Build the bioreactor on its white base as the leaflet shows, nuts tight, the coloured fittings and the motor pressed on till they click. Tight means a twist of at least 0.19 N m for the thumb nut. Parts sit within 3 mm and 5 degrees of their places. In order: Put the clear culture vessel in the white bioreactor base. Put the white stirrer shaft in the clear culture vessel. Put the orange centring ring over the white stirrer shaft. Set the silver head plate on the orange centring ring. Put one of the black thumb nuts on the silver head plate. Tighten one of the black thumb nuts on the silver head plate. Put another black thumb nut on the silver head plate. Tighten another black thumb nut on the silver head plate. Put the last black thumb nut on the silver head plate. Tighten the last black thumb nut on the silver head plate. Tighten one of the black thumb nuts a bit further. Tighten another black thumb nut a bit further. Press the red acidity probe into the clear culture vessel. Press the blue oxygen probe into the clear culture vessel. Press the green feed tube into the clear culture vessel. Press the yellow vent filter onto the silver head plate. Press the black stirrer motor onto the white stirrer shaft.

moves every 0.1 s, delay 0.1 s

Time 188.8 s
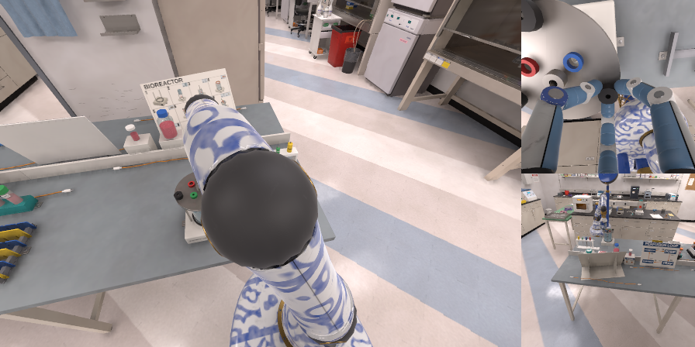C548 R470621348500600500580500441018t500484646i515509646m484509647e499537275 E488548

R501499500500555500500e465516484
R500499500500534500500
hold
R500499500500501500500
hold
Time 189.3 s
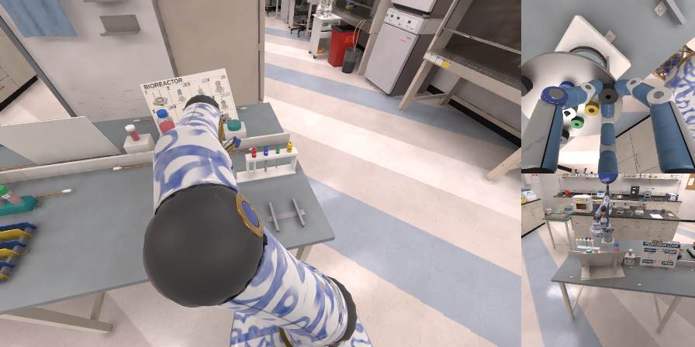C548 R470621348500600500540500408018t500484646i515509646m484509647e489542271 E488548

Rt500510496i488494494m513492493e497502499
R500499500500497500500t500503499i496498498m504497498
R500499500500491500500t500499500i501500500m499500500e496503498
R500499500500471500500t500499500i501501500m499501500e503499501
R500500499500452500500t500498500i502501500m499501500
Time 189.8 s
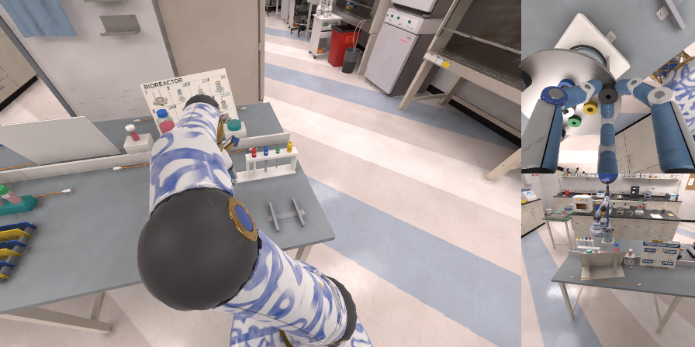C548 R470620348500600500558500418022t500482647i516510647m482509647e489542271 E488548

R501500499499443500500t500498500i502501500m499502500
R501500500500441500500t500497500i503501500m497502500
R500499500500441501500t500497499m498501500
R500499500500441501500
R500500500500441500500
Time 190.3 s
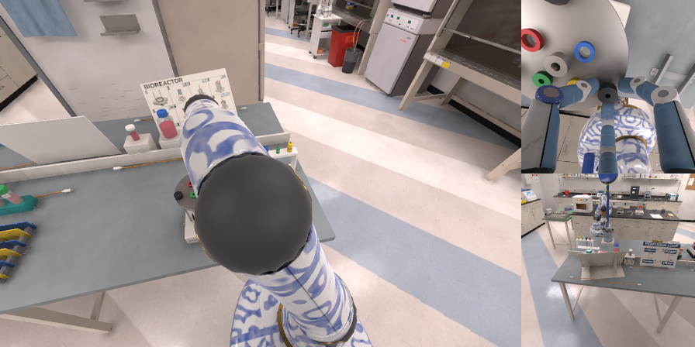C548 R470620348500600500599500514029t500478646i519512647m480511647e501536276 E488548

R500500500500441500500
R500500500500441500500
R500499500499441501500
R500500500499441500500
R500500500500441500500
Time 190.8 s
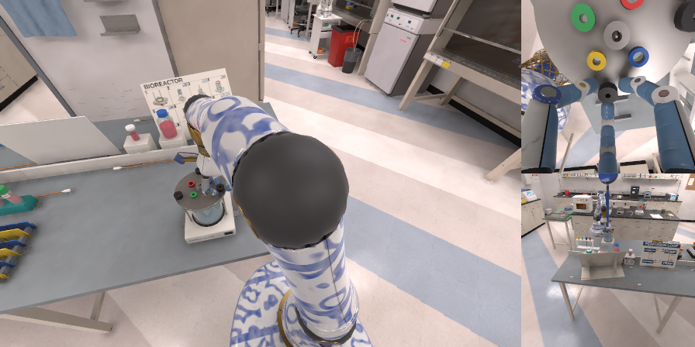C548 R470620348500600500531500595029t500477646i519512647m480511647e508535280 E488548

R500500500500441501500e504499502
R500499500499442501500
R500500500500441500500
R501500501500441500500
R500500500500441500500
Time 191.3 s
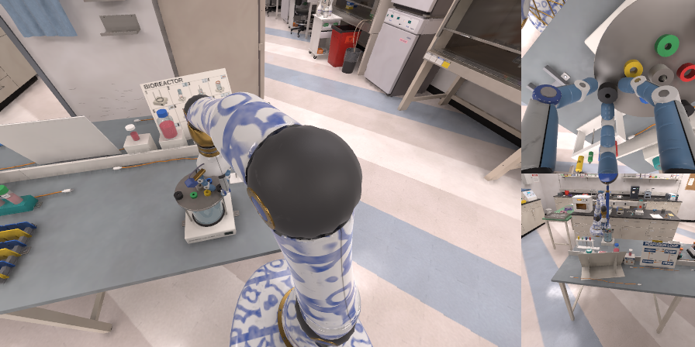C548 R470620348500600500421500562029t500477646i519512647m480511647e510534282 E488548

R500500500500441500500
R500500500500441500500
R500499500499441500500
R500499500499441500500
R500500500500441500500e501499500
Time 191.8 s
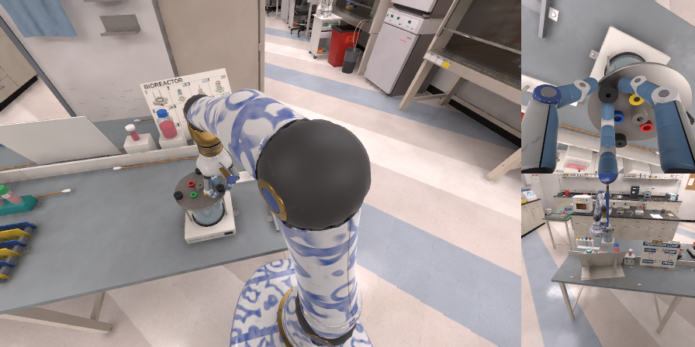C548 R470620348500600500410500456029t500477646i519512647m480511647e512534283 E488548

R500500500500441501500
R500500499500441501500
R501500500500441500500
R501500500500441500500
R500500500500441500500
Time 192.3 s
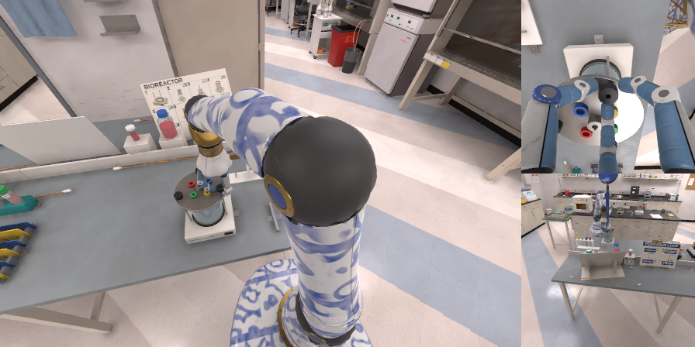C548 R470620348500600500499500400029t500477646i519512647m480511647e514534284 E488548

R500500500500445500500m500501500
R500499500500466500500
R500499500500488500500
hold
hold
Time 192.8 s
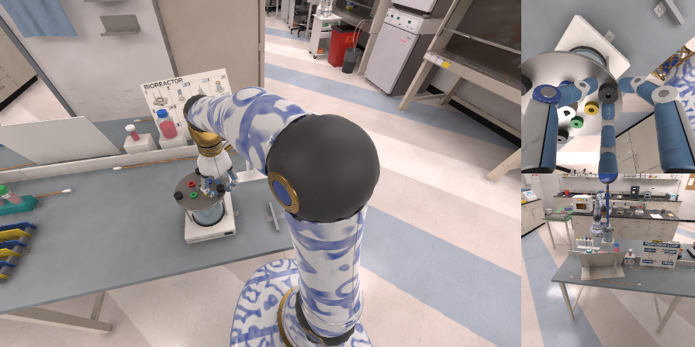C548 R470620348500600500540500408029t500478646i519512647m480512647e514534285 E488548

R500500500500503501500t500502501i497498500m503498500
R500500500500510500500t500504501i495497500m505497500
R500500500500529500500t500505500
R500500500500548500500t500506500i495497500m505497500e495501497
R500500500500557500500t500502499i496498498m503497498
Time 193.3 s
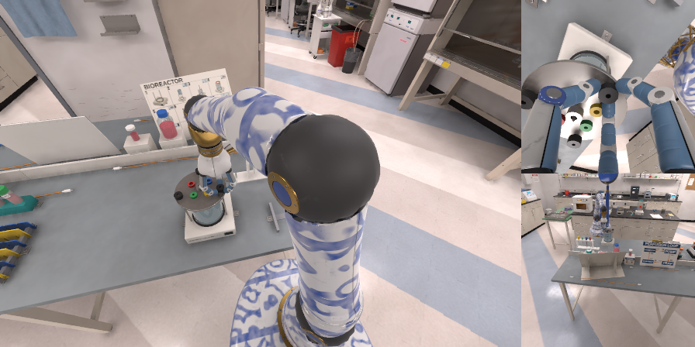C548 R470620348500600500500500400021t500482647i516509648m484510648e514534284 E488548

R500500500500559499500t500506497i491495495m509493495
R500500500500560499500t500511494i485492491m515490491
R500500501500559500500t500513493i483491490m517489490
R501500500500559500500
R501499500500559500500t500512494m515489491
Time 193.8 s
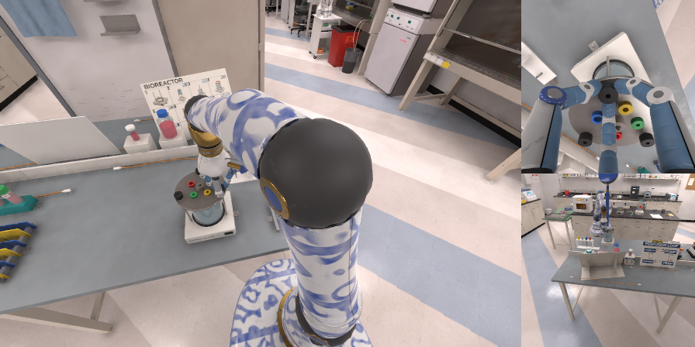C548 R470621348500600500410500456018t500483646i515508646m486510647e512534283 E488548

R500499500500559499500
R500499500500560499500e494501497
R500499500500559500500
R501499500500559500500
R501499500500559499500
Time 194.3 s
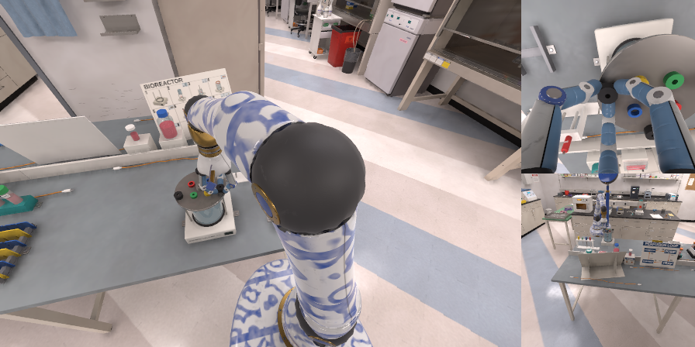C548 R470621348500600500428500570018t500483646i515508646m485509647e510534282 E488548

R500499500500559499500
R500499500501559500500e494501495
R500499500501559500500
R500499500500559500500
R500499500500559500500
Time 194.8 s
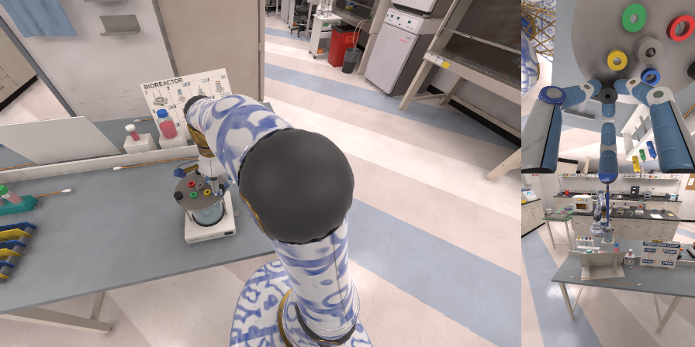C548 R470621348500600500520500598018t500482646i515508646m485509647e507535280 E488548

R500499500500559500500e492502495
R500499500500559500500
R500499500501559500500
R500499500501559499500i485492491m515489490e488503493
R500499500500559499500
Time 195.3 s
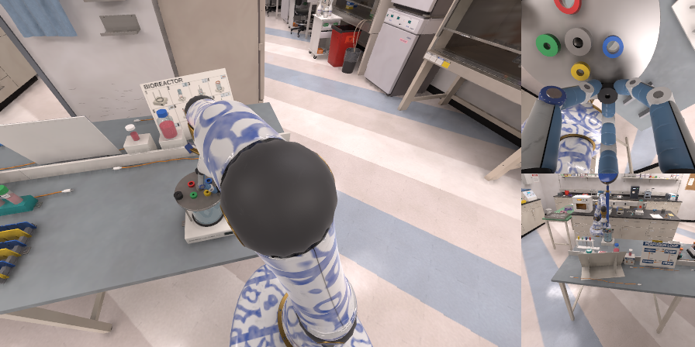C548 R470621348500600500597500525018t500482646i514508646m485509647e502536277 E488548

R500499500500559500500
R500499501500559500500e481507490
R500499501500559500500
R499499500500559499500
R500499501500555499500e466519486
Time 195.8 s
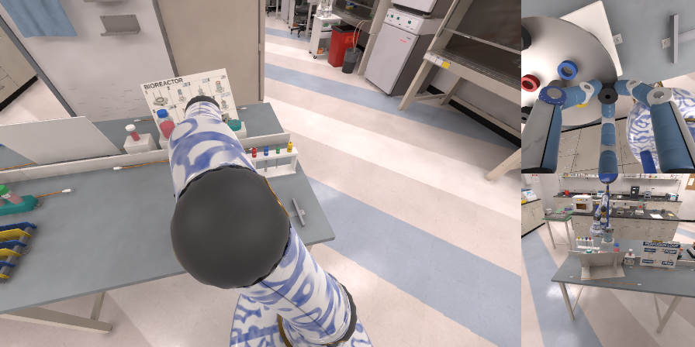C548 R470621348500600499566500424018t500483646i514509646m485509646e492540272 E488548

R500499501501534500500e471517489
R500499501501512500500
hold
hold
R500500500500500500500
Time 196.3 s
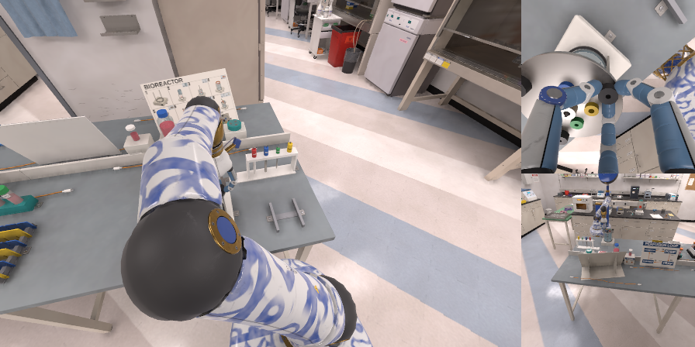C548 R470621348500600500539500408019t500483646i514509646m485509646e484545269 E488548

hold
hold
hold
R500499501500496500500t500510495i487492493m513490492
R500498501500490500500t500504498i495497497m506496497
R500498501500471500500t500499500i501500500m500501500
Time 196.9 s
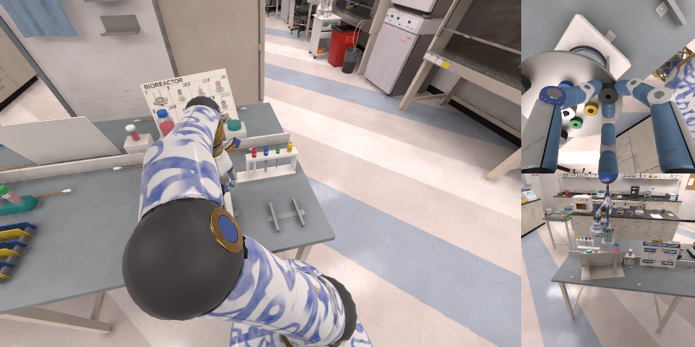C548 R470621348500600500550500413020t500483646i515510646m484509646e485544269 E488548

R500499501500452500500t500499500i501500500m499501500
R501499501500442500500t500498500i502500500
R501499500500441500500t500498500i502500500m499501500
R500499500500442500500t500498500
R500499500500441500500t500498500m499501499
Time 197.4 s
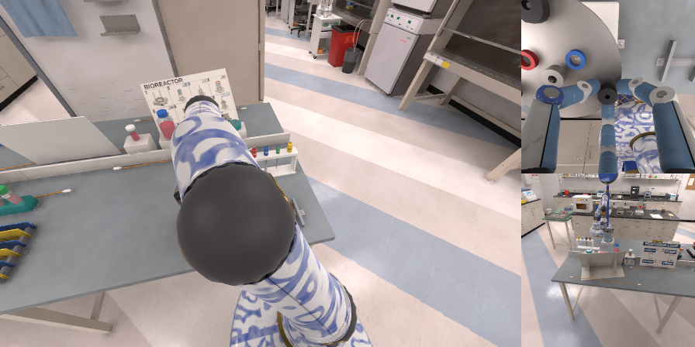C548 R470621348500600500600500502025t500480646i517511646m482511647e498538275 E488548

R500499500500441500500t500499500
R500500500499441500500i501500500m499500500
R500500500499441500500t500499500i502500500e509497506
R501500500500441501500
R501499499500441501500
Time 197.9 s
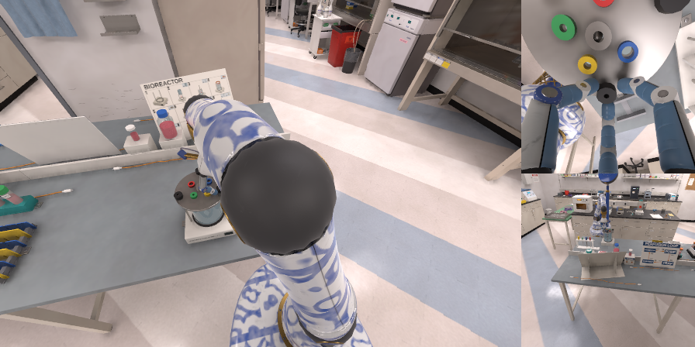C548 R470621348500600500551500586028t500478646i519511646m481511646e506535279 E488548

R501499500500442500500
R499500501499441500500
R499500500499441500500
R500499500500441500500e503500501
R501499500500442500500
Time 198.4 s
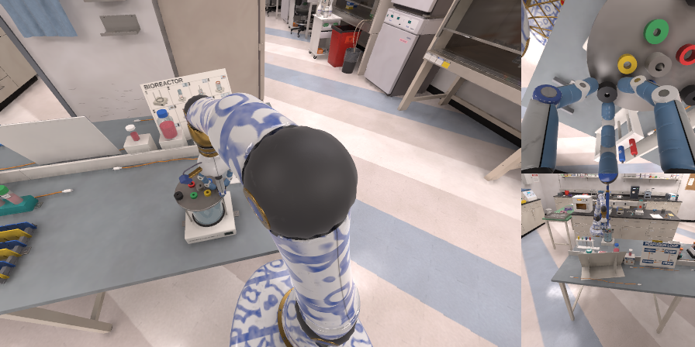C548 R470620348500600500446500584028t500478646i519511647m481511646e509534281 E488548

R500500500499442500500
R500500500499441500500
R500500500500441501500
R500500500500441501500
R500499500500442500500
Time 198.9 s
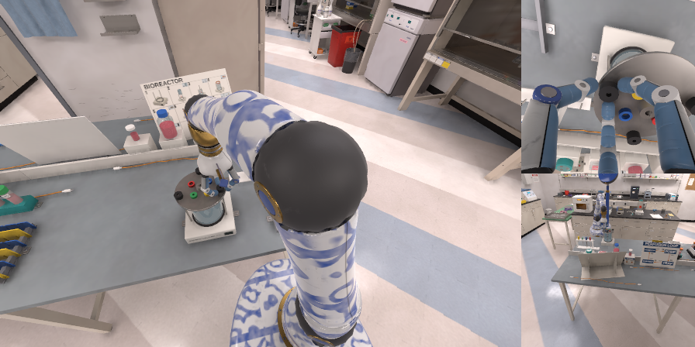C548 R470620349500600500402500479028t500478646i519511647m481511646e512534283 E488548

R500499500500441500500
R500499500500441500500
R500500500500441500500e500500500
R500500500500441500500
R500500500499442500500
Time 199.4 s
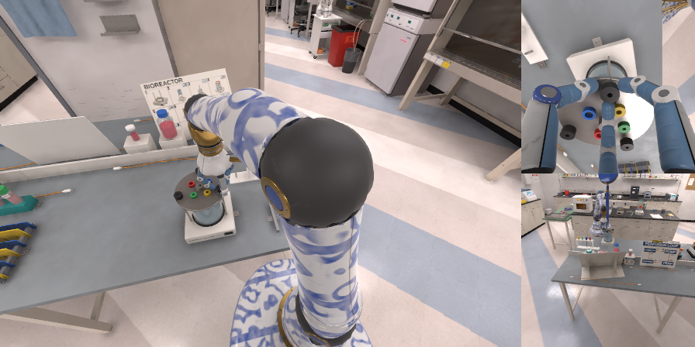C548 R470620349500600500465500406028t500478646i519511647m481511646e513534284 E488548

R501499500499441500500
R500500500500445501500
R500500500500466501500
R501499500500488500500
hold
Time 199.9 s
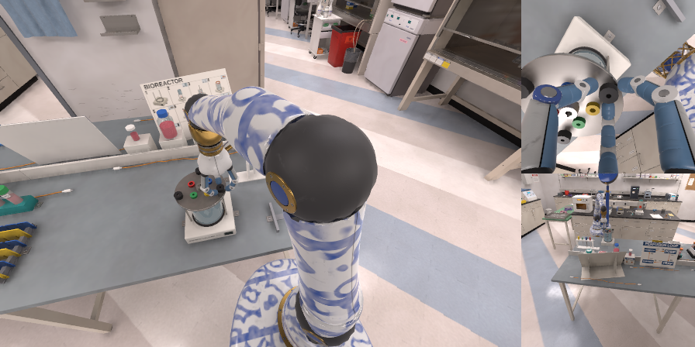C548 R470620349500600500539500408028t500478646i519511647m481511646e514534285 E488548

R500500500
Rt500502500i498499500m502499500
R500500500500503500500t500504500i496498500m504498500
R500500500500510500500m504498500
R500500500500529500500t500504500i496498500m500499500
R500500500500548500500t500504501i496497500m499500500
